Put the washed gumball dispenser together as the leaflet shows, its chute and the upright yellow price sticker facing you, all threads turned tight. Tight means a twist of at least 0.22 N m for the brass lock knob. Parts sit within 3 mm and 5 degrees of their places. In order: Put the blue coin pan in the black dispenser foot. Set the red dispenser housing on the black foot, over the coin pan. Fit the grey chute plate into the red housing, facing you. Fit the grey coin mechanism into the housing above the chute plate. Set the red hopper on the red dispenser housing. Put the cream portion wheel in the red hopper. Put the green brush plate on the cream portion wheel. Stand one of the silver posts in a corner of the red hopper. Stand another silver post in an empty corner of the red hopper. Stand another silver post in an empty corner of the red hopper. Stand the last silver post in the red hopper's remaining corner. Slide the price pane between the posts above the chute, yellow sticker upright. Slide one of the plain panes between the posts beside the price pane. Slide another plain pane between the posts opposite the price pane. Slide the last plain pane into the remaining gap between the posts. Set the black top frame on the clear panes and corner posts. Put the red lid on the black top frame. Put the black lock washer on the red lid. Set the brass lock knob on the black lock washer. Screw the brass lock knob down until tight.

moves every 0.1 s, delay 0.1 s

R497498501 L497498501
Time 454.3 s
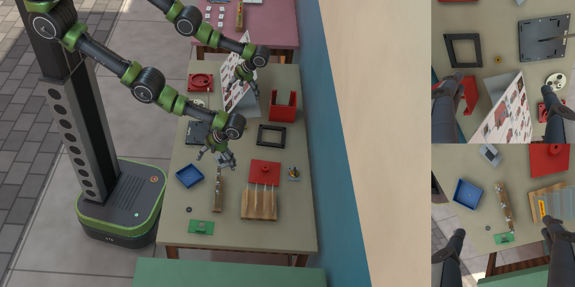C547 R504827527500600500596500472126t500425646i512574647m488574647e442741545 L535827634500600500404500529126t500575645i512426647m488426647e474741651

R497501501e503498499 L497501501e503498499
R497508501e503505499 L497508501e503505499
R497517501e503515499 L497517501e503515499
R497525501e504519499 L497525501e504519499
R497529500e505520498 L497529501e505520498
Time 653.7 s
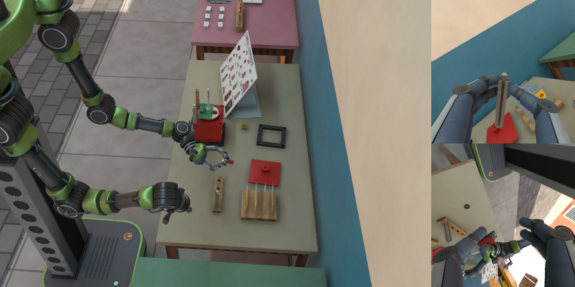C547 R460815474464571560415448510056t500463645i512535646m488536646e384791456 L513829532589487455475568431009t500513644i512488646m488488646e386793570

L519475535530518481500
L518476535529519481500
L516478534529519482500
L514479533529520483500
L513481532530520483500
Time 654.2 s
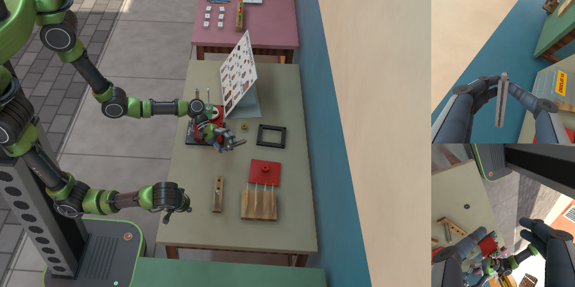C547 R460815474463571560415448510056t500463645i512535646m488536646e383791456 L520819545570489430484594470009t500514644i512488646m488488646e399789575

L512482531530521484500
L510484530530521484500
L508486530530521485500
L506487529530521486500
L505488528530521487500t500473485i500526486m500526486
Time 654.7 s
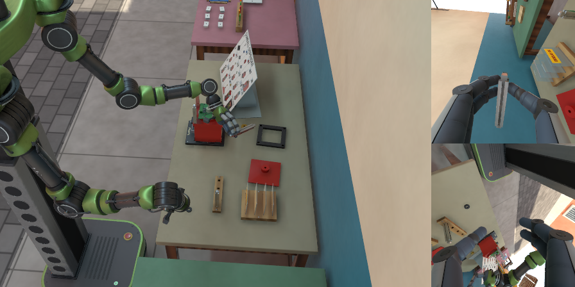C547 R460815474463571560415448510056t500463645i512535646m488536646e383791456 L524814557547509412503599512009t500514644i512488646m488488646e412783582

L504491524527519489500
L503493519522517490500
L501495513516512493500
L500496508511508495500
L499497507509507497500
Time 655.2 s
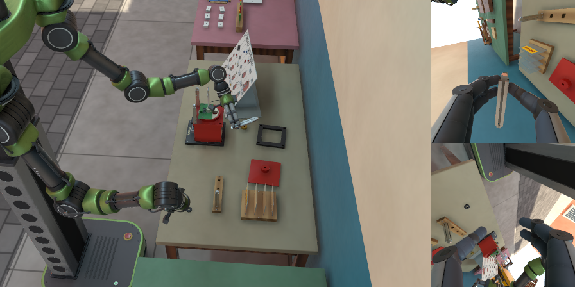C547 R460815474463571560415448510056t500463645i512535646m488536646e383791456 L525812565529532410522589539009t500514644i512488646m488488646e421777585

L499497508511507497500
L500497512515510495500
L500497516519514494500
L500497519523517493500
L499498522527520493500
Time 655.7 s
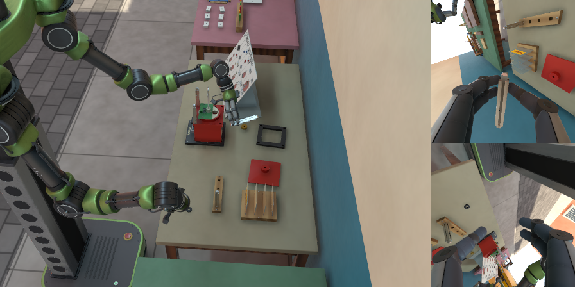C547 R460815474463571560415448510056t500463645i512535646m488536646e383791456 L525811570519547414534579551009t500514644i512488646m488488646e424775586

L499500523529521493500
L499500525530522493500
L499502525531522494500
L499503525531521495500
L499504524532521496500
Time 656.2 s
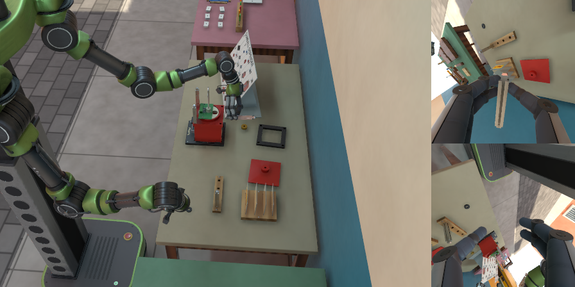C547 R460815474463571560415448510056t500463645i512535646m488536646e383791456 L525813580503576436557552564009t500514644i512488646m488488646e429771585

L499506524532521497500
L500506524532521498500
L501507524532520499500
L502506524532520499500
L502506524533519500500
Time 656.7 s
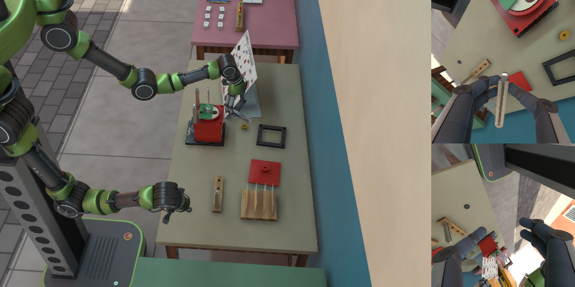C547 R460815474463571560415448510056t500463645i512535646m488536646e383791456 L525816590492596474576522561009t500514644i512488646m488488646e430770581

L502506525533519501500
L503506525534518502500
L503505526534518503500
L503503525534517504500
L502502526534516505500t500474486
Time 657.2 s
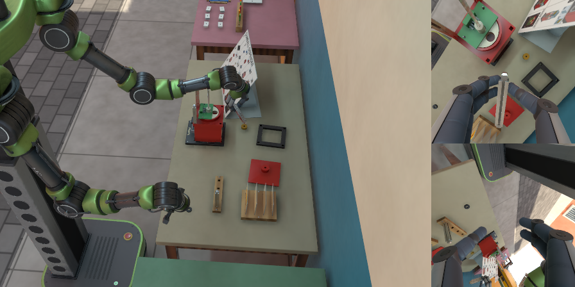C547 R460815474463571560415448510056t500463645i512535646m488536646e383791456 L526819602489597521590500545009t500514644i512488646m488488646e430771576

L501501526535516505500
L499500528535515506500
L496500529535514506500
L491500530535513507500
L486501531535512507500
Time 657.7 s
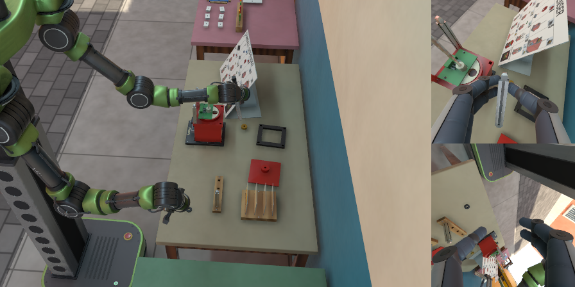C547 R460815474463571560415448510056t500463645i512535646m488536646e383791456 L526819614491576565597492523009t500514644i512488646m488488646e428773572

L480502532536511508500
L475504532536510508500
L472506530533509508500
L472507526530507507500
L475508520524506506500
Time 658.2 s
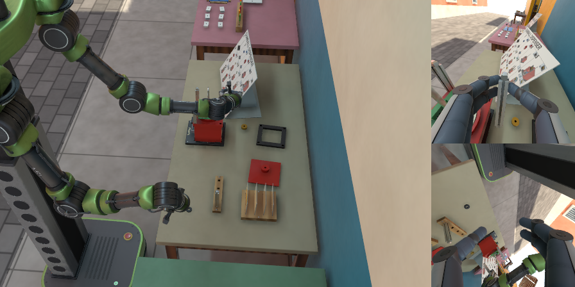C547 R460815474463571560415448510056t500463645i512535646m488536646e383791456 L519820627496537593600496506009t500514644i512488646m488488646e420779572

L479509515519504505500
L485508510514503504500
L491505506509502502500
L495503503506501501500i500527485m500527485
hold
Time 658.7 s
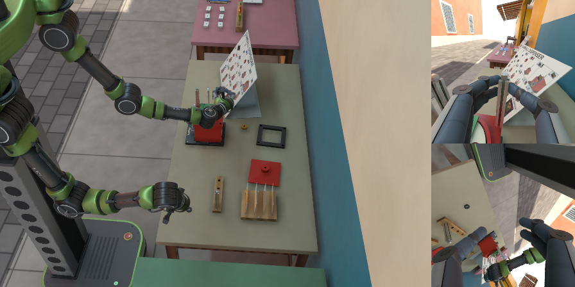C547 R460815474463571560415448510056t500463645i512535646m488536646e383791456 L512823632499515599600501501009t500514644i512488646m488488646e414782573

hold
L498499500
hold
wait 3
R499502500 L499498500
R499507500e502507500 Le498509500
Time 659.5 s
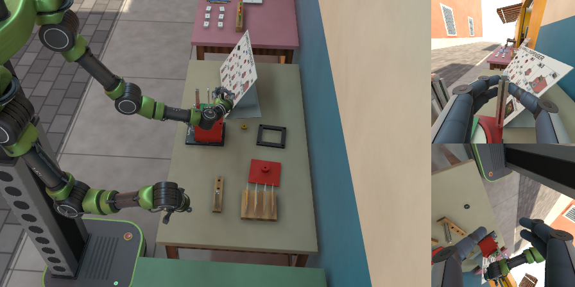C547 R460815474463571560415448510056t500463645i512535646m488536646e383791456 L512823633499513599600501501009t500514644i512488646m488488646e415782573

R499513500e502513500 Le495517500
R499518500e502519500 Le493524499
R499519500e502521500 Le493525499
R499519500e502520500 Le494524499
R499517500e502518500 L499499499e496520500
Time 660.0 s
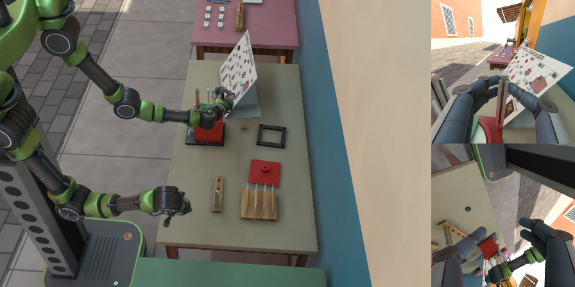C547 R460821474463571560415448510056t500463645i512535646m488536646e383796456 L512823633499513599600501501009t500514644i512488646m488488646e412788573

R499512500e502513500 Le498515500
hold
hold
hold
Lt500474487
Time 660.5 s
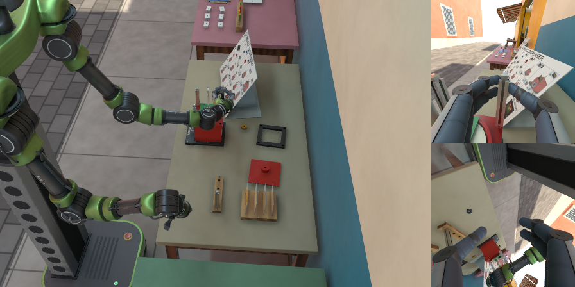C547 R460824474464571560415448510056t500463645i512535646m488536646e384801456 L512823632499513599600501501009t500514644i512488646m488488646e411794573

hold
hold
L498499500503500500500
L497500501510500499500
L496500500515501498500
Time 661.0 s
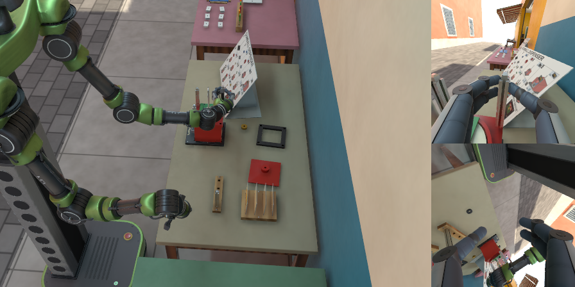C547 R460824474463571560415448510056t500463645i512535646m488536646e384801456 L512823632499512599600501501009t500514644i512488646m488488646e411794573

L497500500513501498500
L498500499
L499502499
L499504500
L499505500
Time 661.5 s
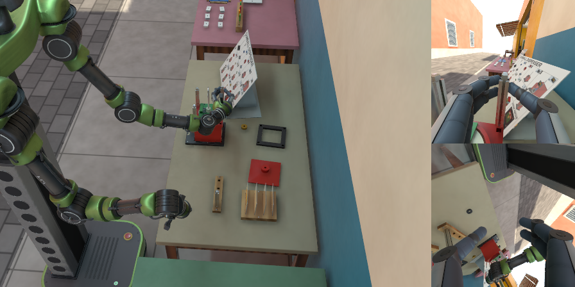C547 R460824474463571560415448510056t500463645i512535646m488536646e383801456 L511823632500499600600500500009t500514644i512488646m488488646e412793573

L499505500
L499506500
L498506500
L498506500
L498506500
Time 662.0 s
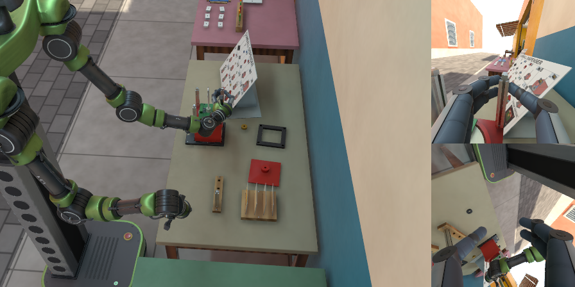C547 R460824474463571560415448510056t500463645i512535646m488536646e383801456 L511826632500499600600500500009t500514644i512488646m488488646e414793573

L499506500
L499505500
hold
L499499500
hold
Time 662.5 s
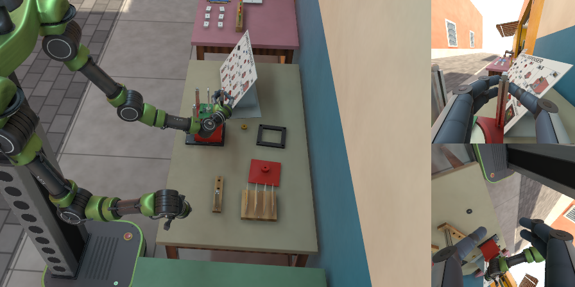C547 R460824474464571560415448510056t500463645i512535646m488536646e383801456 L511828632500499600600499500009t500514644i512488646m488488646e415792573

hold
hold
hold
hold
L498493500
L498488500
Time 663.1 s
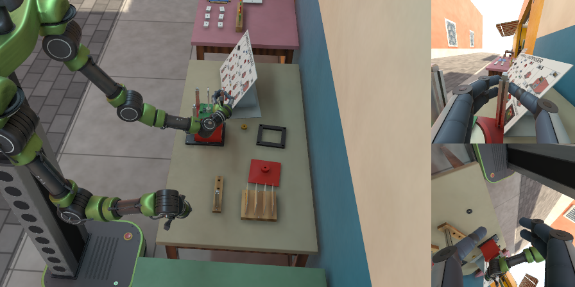C547 R460824474464571560415448510056t500463645i512535646m488536646e384801456 L511827632500499600600500500009t500514644i512488646m488488646e415792573

L499486500
L498489500
L499492500
L499495500
hold
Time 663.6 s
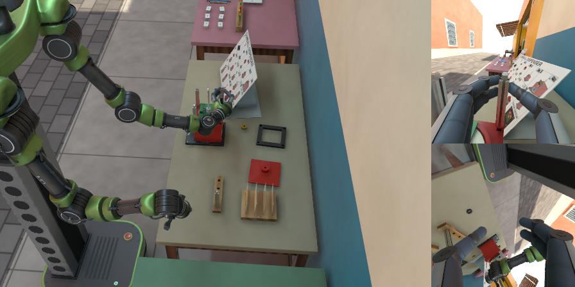C547 R460824474463571560415448510056t500463645i512535646m488536646e383801456 L511824633500499600600500500009t500514644i512488646m488488646e413793573

hold
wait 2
L498500500500501500500
L498501500
L498503500
L499504500
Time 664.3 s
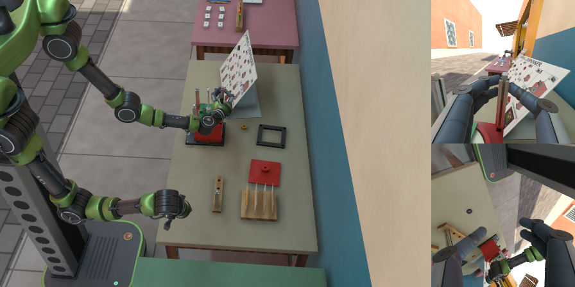C547 R460824474463571560415448510056t500463645i512535646m488536646e383801456 L511824633501499600600500499009t500514644i512488646m488488646e412794573

L499505500
L499505499
L499505499
L499505499
L499505500
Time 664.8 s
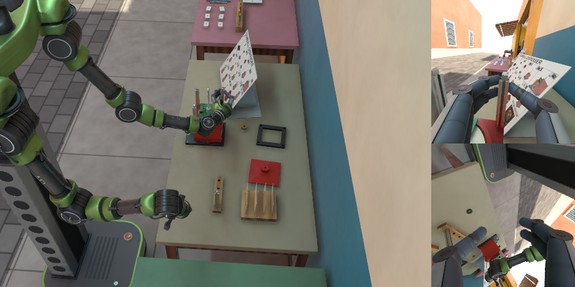C547 R460825474463571560415448510056t500463645i512535646m488536646e383801456 L511826632501499600600500499009t500514644i512488646m488488646e413793573

L499505500
hold
L498501500
L498501500
hold
hold
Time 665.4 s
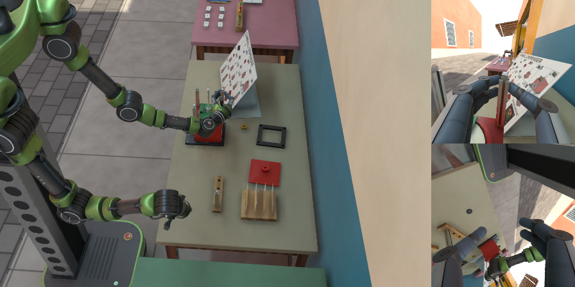C547 R460824474463571560415448510056t500463645i512535646m488536646e383801456 L511828632501499600600500499009t500514644i512488646m488488646e414792573

L499499500
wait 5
Rt500508500i500493500m500493500 Lt500485494i500516493m500515493
Rt500512500i500488500m500488500 Lt500499500i500502500m500502500
Rm500488500 Lt500501500i500499500m500499500
Rt500508498i500494499m500494499 Lt500502500i500497500m500498500
